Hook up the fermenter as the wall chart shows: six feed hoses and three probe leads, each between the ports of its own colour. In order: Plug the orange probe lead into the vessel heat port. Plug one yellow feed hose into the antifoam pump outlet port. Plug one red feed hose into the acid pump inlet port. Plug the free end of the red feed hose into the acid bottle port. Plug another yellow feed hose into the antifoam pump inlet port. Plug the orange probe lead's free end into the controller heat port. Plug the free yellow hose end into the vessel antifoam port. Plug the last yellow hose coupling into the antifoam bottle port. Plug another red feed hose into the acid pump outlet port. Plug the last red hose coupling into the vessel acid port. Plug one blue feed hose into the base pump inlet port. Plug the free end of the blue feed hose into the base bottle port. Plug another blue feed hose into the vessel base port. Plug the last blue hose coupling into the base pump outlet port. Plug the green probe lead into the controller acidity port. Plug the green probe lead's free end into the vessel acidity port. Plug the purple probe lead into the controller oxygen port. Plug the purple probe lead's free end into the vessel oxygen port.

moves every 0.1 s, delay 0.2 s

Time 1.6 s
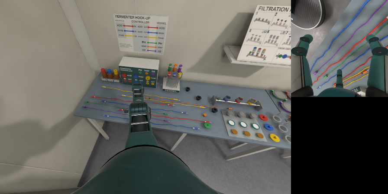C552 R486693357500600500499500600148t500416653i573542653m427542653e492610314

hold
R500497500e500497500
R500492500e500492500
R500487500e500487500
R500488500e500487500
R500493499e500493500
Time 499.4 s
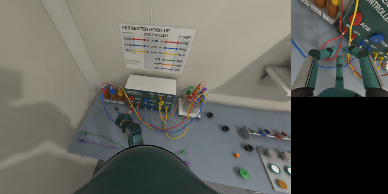C552 R467671343501568574600499499021t500482653i516509652m484509652e500648239

R473500493501481496500
R473500493502482496500
R474500493502482496500
R474499493501481496500
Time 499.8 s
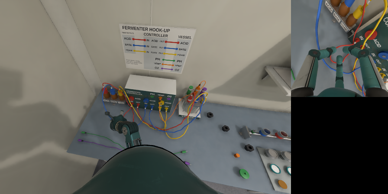C552 R456671340487567573597493524021t500482653i516509652m484509652e500648241

R474499493501481497500
R475501493502482497500
R476501493502482496500
R476501493502482496500
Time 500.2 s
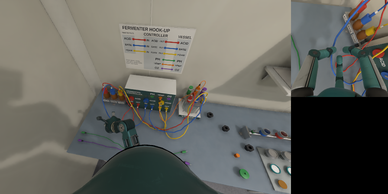C552 R442671337468566569584486552021t500482653i516509652m484509652e498648246

R476501492502482497500
R477503492501482496500
R478505492501481496500
R478505493502481496500
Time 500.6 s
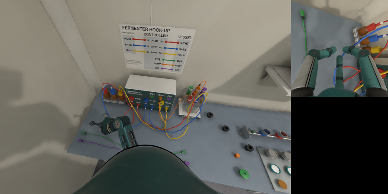C552 R431671333455566560566479572021t500482653i516509652m484509652e495647252

R478506493502482496500
R478508492502482496500
R478509492502482496500
R479511492501481496500
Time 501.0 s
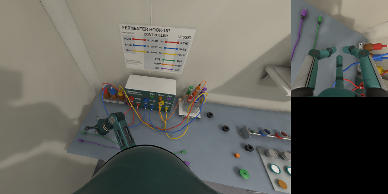C552 R421674329443567548541473587021t500482653i516509652m484509652e491646259

R480512492501481496500
R480513493502482496500
R481515493502482496500
R483516493501482496500
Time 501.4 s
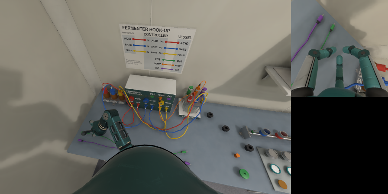C552 R411679325436570532513469594021t500482653i516509652m484509652e485643267

R484517494501483496500
R487515494501485496500
R491511495501488497500
R496506498
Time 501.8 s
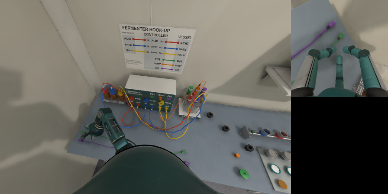C552 R404687322434573517486467593021t500482653i516509652m484509652e478639274

R499502499500498499500
R500499500
hold
hold
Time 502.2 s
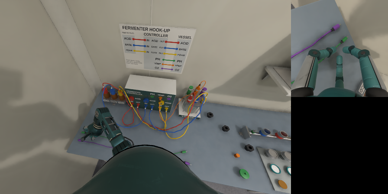C552 R402689321434574511478466591021t500482653i516509652m484509652e475637277

hold
R494507501
R489513502500500501500
R486515503
R487515503
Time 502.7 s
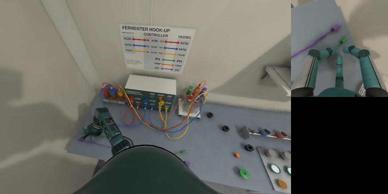C552 R400691321434574511478466592021t500482653i516509652m484509652e474637278

R490513502
R492509501
R494506501
R496506500
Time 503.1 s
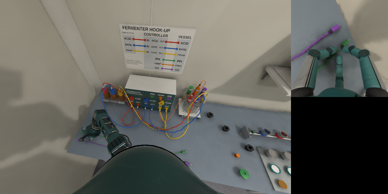C552 R395697322433574511478466592020t500482652i516509652m484509652e470633281

R497506500
Rt500500501i498499500m501499500
Rt500502502i496498501m503498501
Ri496498500
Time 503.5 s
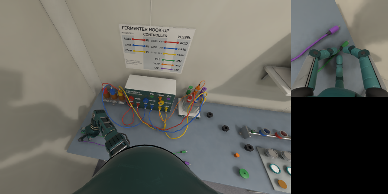C552 R393698323433573511478466591018t500484651i516509652m485509652e467631283

Rt500502502i496497500m502499501
Rt500503501i495497500m503498501
Rt500503501m503498501
Rt500504501i495497500m504498501
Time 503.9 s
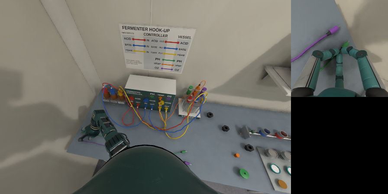C552 R393698323433573511478466591007t500490652i512507653m489506652e467631283

Rt500504500i495497499m504497500
Rt500501500i495497500m505497500
Rt500500499i494497499m502499499
Ri493496499
